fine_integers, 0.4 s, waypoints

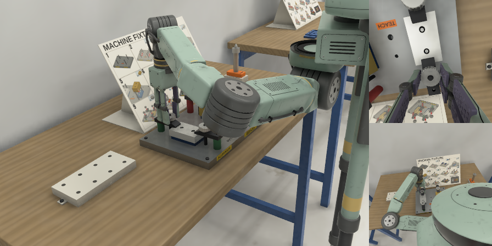R 612 72 87, 0 0 -100, 47 88 0, 34. Base. Camera 193 1017 581, 33 -83 -45, -94 -34 -6
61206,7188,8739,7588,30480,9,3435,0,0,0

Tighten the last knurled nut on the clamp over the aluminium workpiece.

61206,7189,8739,7721,30446,9,4954,19,-12,-1
